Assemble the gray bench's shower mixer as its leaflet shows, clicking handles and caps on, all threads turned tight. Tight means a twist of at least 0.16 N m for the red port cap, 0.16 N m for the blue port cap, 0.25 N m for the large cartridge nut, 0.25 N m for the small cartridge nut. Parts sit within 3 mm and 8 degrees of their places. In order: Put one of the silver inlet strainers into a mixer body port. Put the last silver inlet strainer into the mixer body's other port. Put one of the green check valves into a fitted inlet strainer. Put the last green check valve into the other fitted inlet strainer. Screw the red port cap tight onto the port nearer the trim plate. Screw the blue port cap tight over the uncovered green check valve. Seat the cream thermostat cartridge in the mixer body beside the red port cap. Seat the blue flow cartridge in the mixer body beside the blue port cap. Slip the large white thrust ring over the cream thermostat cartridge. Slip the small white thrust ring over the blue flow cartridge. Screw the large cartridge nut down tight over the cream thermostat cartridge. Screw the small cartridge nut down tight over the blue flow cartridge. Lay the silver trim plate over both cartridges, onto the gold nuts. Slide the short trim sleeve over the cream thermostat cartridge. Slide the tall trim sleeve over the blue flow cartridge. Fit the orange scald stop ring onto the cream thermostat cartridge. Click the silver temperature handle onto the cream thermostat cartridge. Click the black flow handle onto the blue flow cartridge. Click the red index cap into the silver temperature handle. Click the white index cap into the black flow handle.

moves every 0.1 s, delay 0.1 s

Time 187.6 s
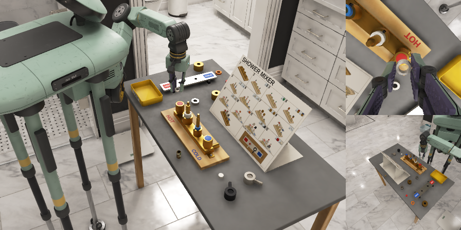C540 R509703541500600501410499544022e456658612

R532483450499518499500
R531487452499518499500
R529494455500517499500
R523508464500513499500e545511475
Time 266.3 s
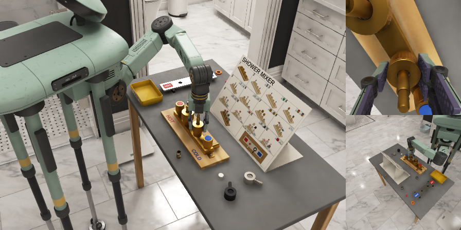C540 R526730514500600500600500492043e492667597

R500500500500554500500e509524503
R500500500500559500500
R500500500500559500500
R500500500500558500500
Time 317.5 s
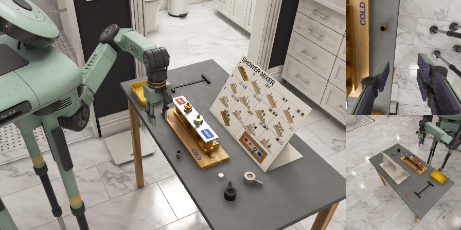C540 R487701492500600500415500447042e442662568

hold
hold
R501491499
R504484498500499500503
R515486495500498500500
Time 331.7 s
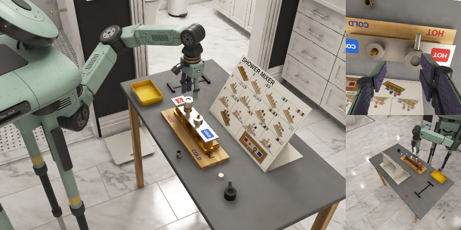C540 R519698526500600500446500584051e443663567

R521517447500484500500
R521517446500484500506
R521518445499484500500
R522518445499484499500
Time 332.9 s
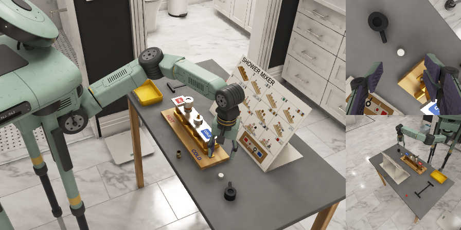C540 R545718461499600500405499532064e484667526

R516529461499488499500
R511536474499492499500
R506533487
R503524495
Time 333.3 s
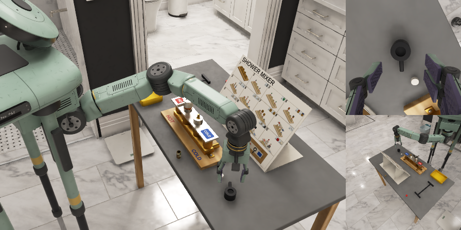C540 R551732443499600500401499514064e492675510

R501512499
R500505501
hold
hold
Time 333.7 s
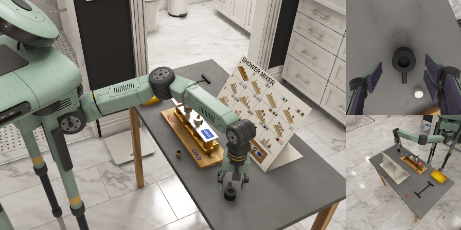C540 R552736443500600500401500514064e492676511

hold
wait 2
R500501500
hold
hold
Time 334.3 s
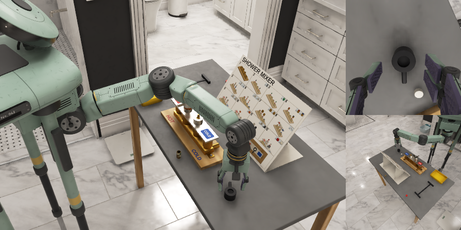C540 R552736443500600500401500514064e492676511

hold
R500505500500500500496
R500511500500500500491
R500519500
R500522500500499500493
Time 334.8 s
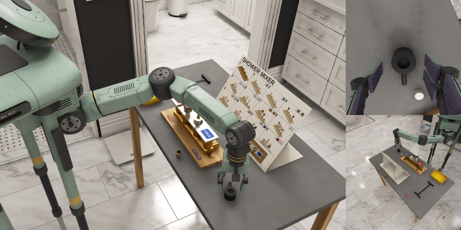C540 R552739443500600500401500514056e492678511

R500519500
R500514500500500500500
R500508500
hold
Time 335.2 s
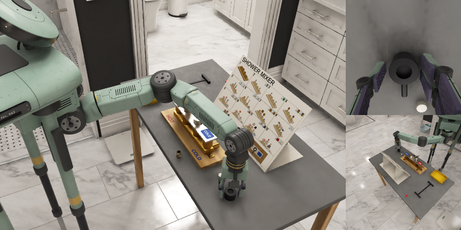C540 R552747443500600500401500513052e493681511

hold
R499500500500500500460
R500500500500500500460
R500500500500500500460
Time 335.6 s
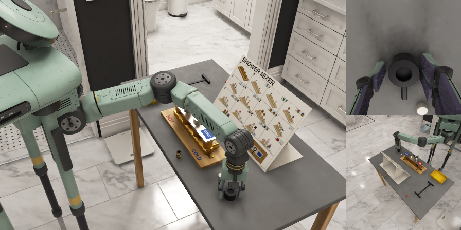C540 R552747443500600500401500513049e493681511

R500500500500500500460
R500500500500500500490
R500500500500500500490
R500500500500500500490
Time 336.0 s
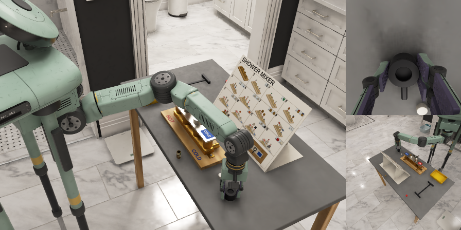C540 R552747443500600500401500513040e493681511

hold
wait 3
R500492500
R499483501500499500500
R498469506500495500500
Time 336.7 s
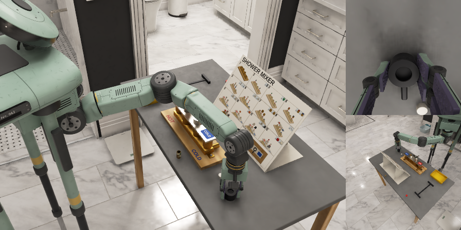C540 R552745442500600500401500513040e493680511

R495461513500489500500
R491460525500478500500
R487467536500469501500
R484471545500462501500
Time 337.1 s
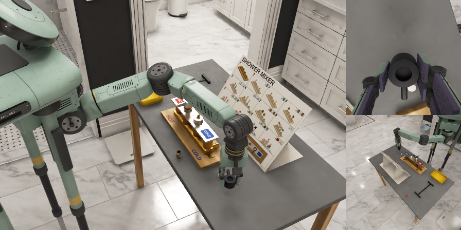C540 R549731450501600500400501492040e488671520

R483474548500460501500e478485541
R482474549500458501500e476489541
R482475548500459501500e478497538
R482474548500459501500e475494535
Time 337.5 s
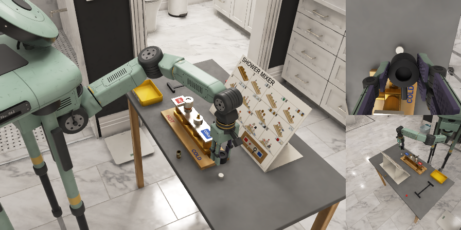C540 R542720469501600499420500440040e478665536

R482474549500457501500
R482473549500457501500e471490531
R483474549500458501500e472494529
R483474549500458501500e469490526
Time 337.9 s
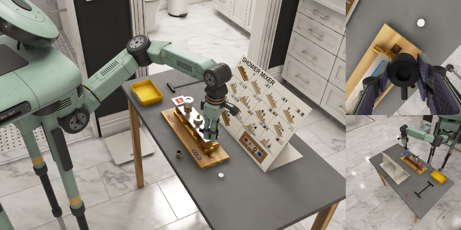C540 R536710486501600499460500408040e469662546

R482475549500458501500e466485522
R483478544501462501500e473495520
R487485538501468501500e478501517
R491503527500477501500
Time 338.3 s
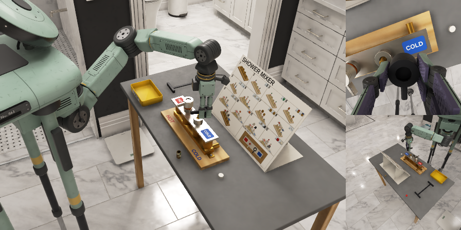C540 R529700505501600500517500401040e456659557

R494517519500484500500
R496523509500492500500
R499519503500497500500
R500512500
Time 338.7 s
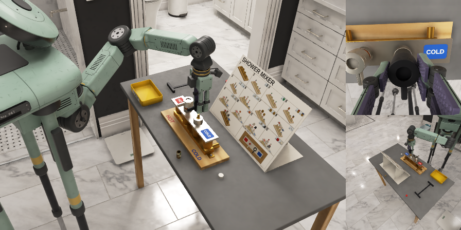C540 R526704514500600500541500409040e451661562

hold
hold
hold
R500501500
R499503500
